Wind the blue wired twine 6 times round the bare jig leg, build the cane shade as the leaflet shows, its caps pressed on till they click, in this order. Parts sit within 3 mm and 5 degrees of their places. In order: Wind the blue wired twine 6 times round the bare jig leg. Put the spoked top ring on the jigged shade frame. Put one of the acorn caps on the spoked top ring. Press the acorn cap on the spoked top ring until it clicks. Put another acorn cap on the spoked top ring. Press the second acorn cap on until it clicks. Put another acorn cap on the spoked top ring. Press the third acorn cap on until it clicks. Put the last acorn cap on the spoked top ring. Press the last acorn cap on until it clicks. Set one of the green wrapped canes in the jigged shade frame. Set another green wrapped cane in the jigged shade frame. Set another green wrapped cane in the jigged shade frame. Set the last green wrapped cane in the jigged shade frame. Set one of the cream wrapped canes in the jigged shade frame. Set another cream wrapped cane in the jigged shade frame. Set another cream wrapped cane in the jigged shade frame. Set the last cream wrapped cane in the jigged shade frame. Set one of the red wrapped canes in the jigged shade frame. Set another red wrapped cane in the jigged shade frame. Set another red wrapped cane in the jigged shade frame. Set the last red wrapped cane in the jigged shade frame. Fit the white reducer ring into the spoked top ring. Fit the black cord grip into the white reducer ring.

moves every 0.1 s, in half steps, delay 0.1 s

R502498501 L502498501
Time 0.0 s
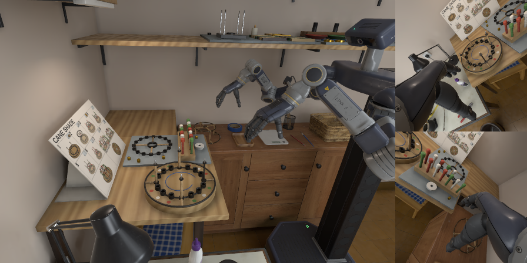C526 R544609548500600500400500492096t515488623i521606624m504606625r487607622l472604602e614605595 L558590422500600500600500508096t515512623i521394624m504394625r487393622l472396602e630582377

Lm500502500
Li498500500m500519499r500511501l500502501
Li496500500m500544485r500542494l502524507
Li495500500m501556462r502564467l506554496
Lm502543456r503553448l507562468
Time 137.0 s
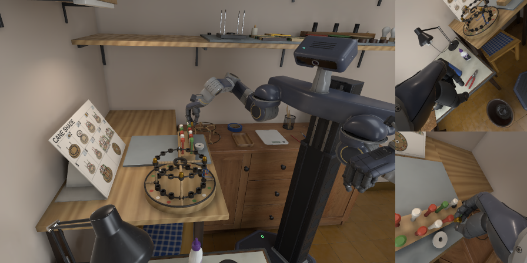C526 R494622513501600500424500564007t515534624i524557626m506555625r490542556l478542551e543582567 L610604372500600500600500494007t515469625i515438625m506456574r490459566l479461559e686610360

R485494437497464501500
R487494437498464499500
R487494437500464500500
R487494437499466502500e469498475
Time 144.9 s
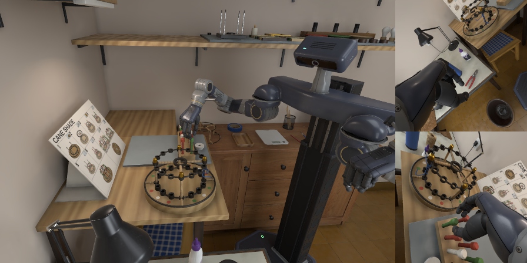C526 R495627488500600500444500417029t515525625i524568625m506568626r490540566l479539559e545615567 L610604372500600500600500494007t515469625i515438625m506456574r490459566l479461559e686610360

R502514501
R502504501
hold
hold
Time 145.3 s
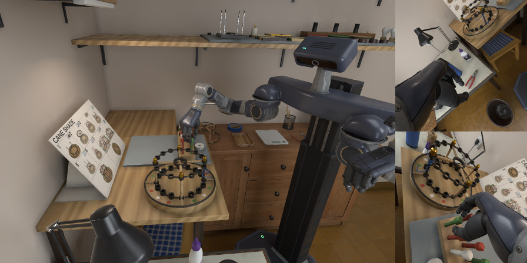C526 R495630488500600500444500417029t515525625i524568625m506568626r490540566l479539559e546617567 L610604372500600500600500494007t515469625i515438625m506456574r490459566l479461559e686610360

R501500503t500505500i500495500m500495500
Rt500506500m500494500
R502502501i500494500
Rt500505500i500494500m500494500
Rt499505500i500494500m500494500
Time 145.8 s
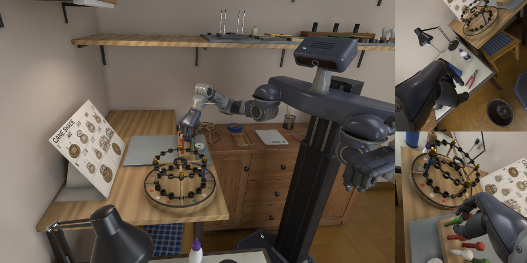C526 R495631488500600500444500417016t516531625i524562626m506562626r490540566l479539559e546617567 L610604372500600500600500494007t515469625i515438625m506456574r490459566l479461559e686610360

Rt499505500i500494500m500494500
Rt500502499i499498499m500499499
Rt501508498i499497499m500497498r500500499l500500499
Rt502513496i499496498m500495497r500500497l500500497
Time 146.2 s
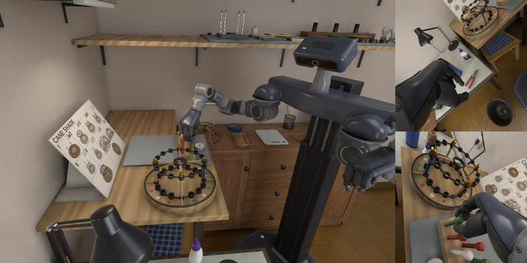C526 R495631488500600500444500417013t515532625i524559626m506560626r490540566l479539559e546617567 L610604372500600500600500494007t515469625i515438625m506456574r490459566l479461559e686610360

R501496503t502515495i499494498m500494497
R502470501r500500497
R503446499i498492498m500492497r500500497l501501497
R504446495
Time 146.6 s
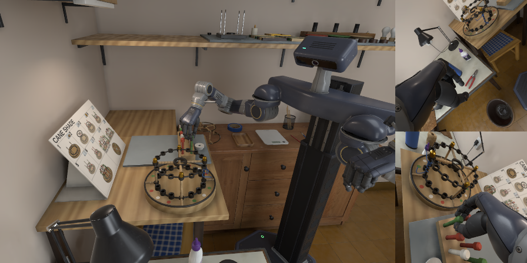C526 R495625488500600500444500417011t515533624i524560626m506559625r490540562l479539556e543613566 L610604372500600500600500494007t515469625i515438625m506456574r490459566l479461559e686610360

R503452486500498500500r500500497
R503450463500496500500t501514496m499493497r500501497l500500498e463452486
R503442441500494500500
R503436429500492500500r500501497l500500498
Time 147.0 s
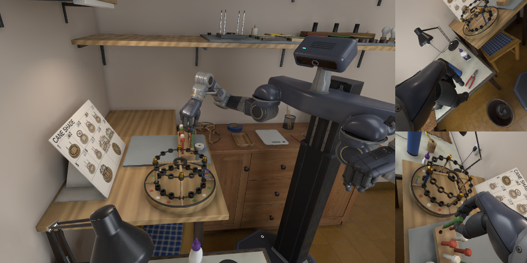C526 R495613480500600500446500416011t515533624i524559626m506559626r490541559l479540553e535603563 L610603372500600500600500494007t515469625i515438625m506456574r490459566l479461559e686610360

R504434422500490500500
R504440422500490500500
R504450422499492502500r500501499l500501499e453446444
R505468414499492502500e457452439
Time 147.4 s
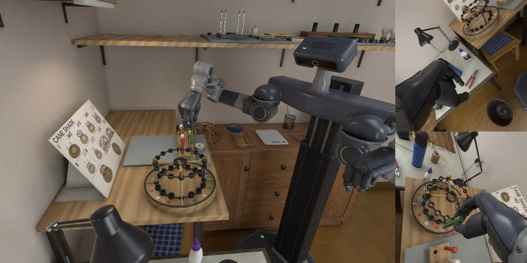C526 R495600463500600500452500412011t515533624i524559626m506559626r490541557l479540552e522590550 L610604372500600500600500494007t515469625i515438625m506456574r490459566l479461559e686610360

R506484406498490499500e449480421
R504490399498488499500r499501499l500501499e445498407
R503492396499488502500
R504492399499490502500
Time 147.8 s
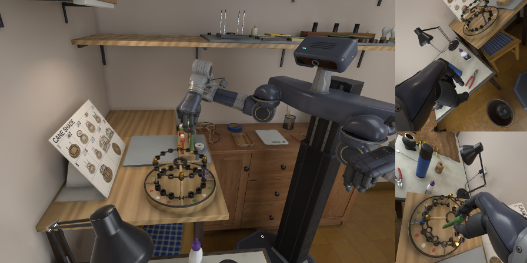C526 R496597440500600500460501408011t515533624i524559626m506559626r490542556l478542551e511586531 L610604372500600500600500494007t515469625i515438625m506456574r490459566l479461559e686610360

R505490401499490502500
R505490408497488501500e484480419
R504494420497490501500
R503502448
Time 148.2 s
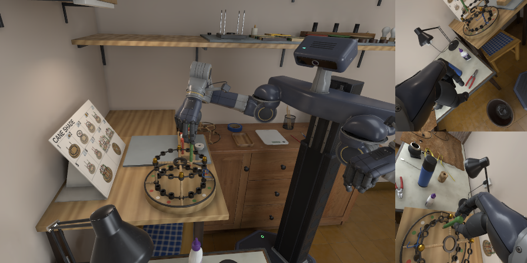C526 R496596419500600500468500405011t515533624i524559626m506559626r490542556l478542551e507581513 L610604372500600500600500494007t515469625i515438625m506456574r490459566l479461559e686610360

R502508473500498500500
R501506492500498500500
hold
R500500504497500501500
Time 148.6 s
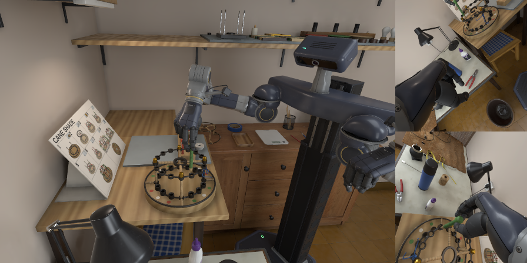C526 R496597415500600501469501405011t515533624i524559626m506559626r490542556l478542551e506582509 L610604372500600500600500494007t515469625i515438625m506456574r490459566l479461559e686610360

hold
R501498503
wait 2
R500498504
hold
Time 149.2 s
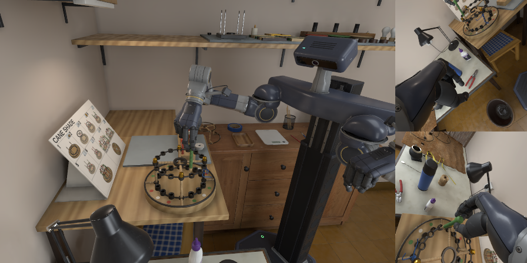C526 R496597415500600500469500405011t515533624i524559626m506559626r490542556l478542551e506582510 L610604372500600500600500494007t515469625i515438625m506456574r490459566l479461559e686610360

hold
hold
R502508505497500497500
R504518506493500495500
R504526506
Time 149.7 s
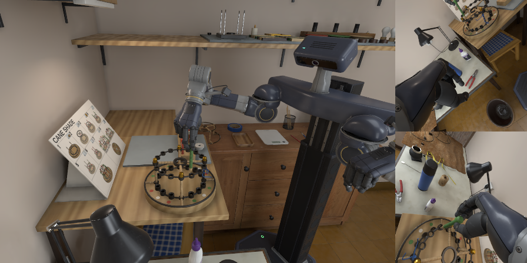C526 R496598416501600498469499405011t515533624i524559626m506559626r490542556l478542551e506585511 L610604372500600500600500494007t515469625i515438625m506456574r490459566l479461559e686610360

R502530505498500499500
R503546503e499526515
R501562503e499532515
R501568503e499542515
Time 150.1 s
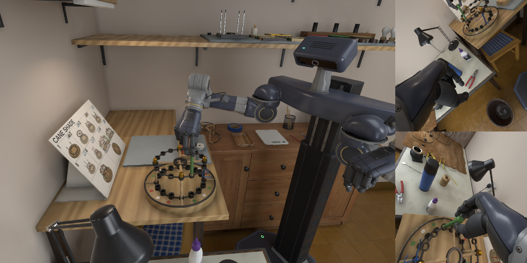C526 R497608416502600497469497405011t515533624i524559626m506559626r490542556l478542551e506591514 L610604372500600500600500494007t515469625i515438625m506456574r490459566l479461559e686610360

R501568503e500542513
R501556503e500532511
R501538503e502520507
R502528501
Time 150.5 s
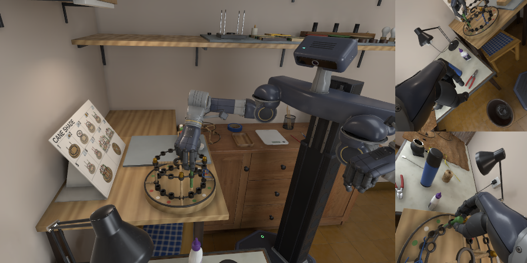C526 R497621416502600496469497405011t515533624i524559626m506559626r490542556l478542551e506598516 L610604372500600500600500494007t515469625i515438625m506456574r490459566l479461559e686610360

R501524503
R501516503
R501504503
hold
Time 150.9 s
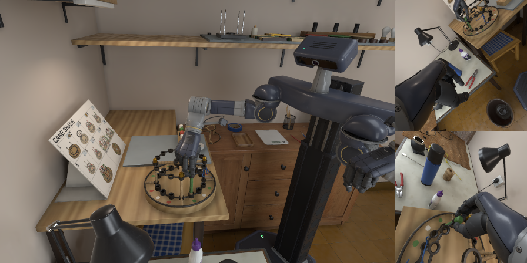C526 R497625416502600496469497405011t515533625i524559626m506558625r490542556l478542551e506600517 L610604372500600500600500494007t515469625i515438625m506456574r490459566l479461559e686610360

hold
Rt501507498i500496498m500497499
R500500504t500501500i500499500m500500501
Rt500499500i500502500m500502500
R501496503t500498500i499503500m500503500
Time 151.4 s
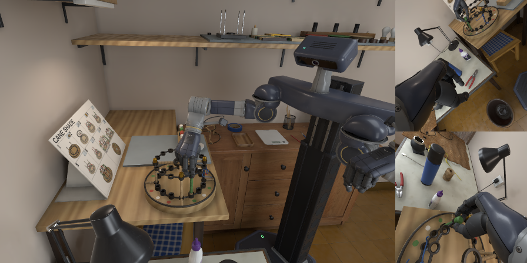C526 R497625416502600496469497405013t515531625i524560626m506559625r490542556l478542551e506600517 L610604372500600500600500494007t515469625i515438625m506456574r490459566l479461559e686610360

R501484503t500497500i499504500m500504500
R500468504t500492500i500509500m500508500r500499502l500499501
R499468519500502500500t500494500i500507500r501497503l501498505
R497480537500506500500t500497500r500498506l500499504
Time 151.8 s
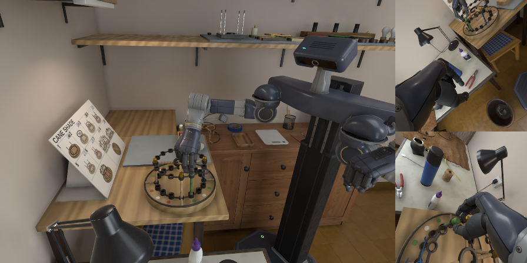C526 R497620417502600497468498405027t515525625i523568626m506567625r490541557l478541552e506597517 L610604372500600500600500494007t515469625i515438625m506456574r490459566l479461559e686610360

R492488561500510500500r500499504l501498504e512496554
R488494583500514500500r500500503l500499504e521498570
R486496595500516500500r500500502l501499504
R486496599503516499500r500500502
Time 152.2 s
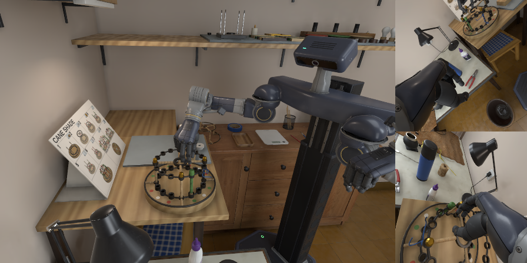C526 R494619434501600496459497409028t515525625i523569626m506568625r490540562l478539557e510598532 L610604372500600500600500494007t515469625i515438625m506456574r490459566l479461559e686610360

R484496599503516499500r500500502
R485496597502516501500r500500502l500500501e542510571
R485498597502516501500r500500502e547506569
R486498599503516499500r500500502e549510563
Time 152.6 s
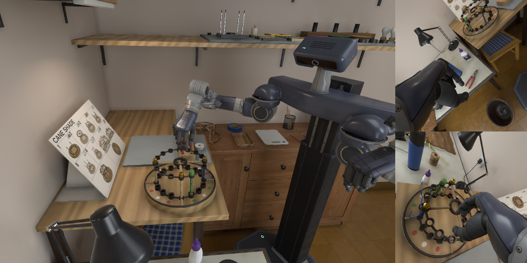C526 R490618456501600497447498415028t515525625i523569626m506568625r490540565l478539559e520601548 L610603372500600500600500494007t515469625i515438625m506456574r490459566l479461559e686610360

R486498599503516499500e552516560
R485500597502516501500e554514555
R485502597502516501500
R487504598503516499500
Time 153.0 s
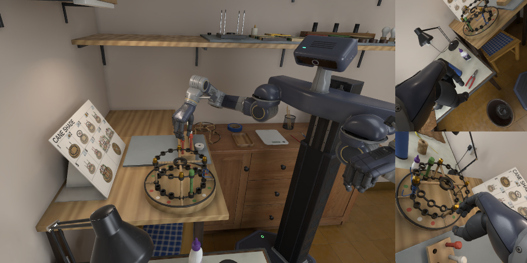C526 R487618477501600498437499422028t515525625i523569626m506568625r490540566l478539559e532605560 L610604372500600500600500494007t515469625i515438625m506456574r490459566l479461559e686610360

R487504598502516501500
R485504597502516501500e557514536
R484504599502516501500e554510531
R485504597502516501500e550510525
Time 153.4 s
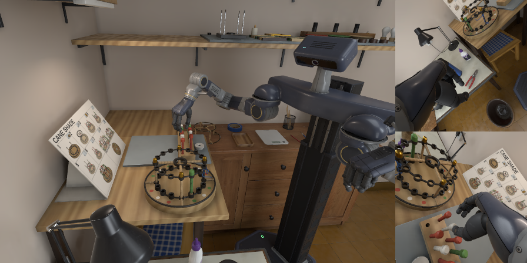C526 R483619499500600499428499431028t515525625i523569626m506568625r490540566l478539559e545609568 L610604372500600500600500494007t515469625i515438625m506456574r490459566l479461559e686610360

R487504585502514501500
R491506569503512499500
R496512545503508499500
R498516523502504501500
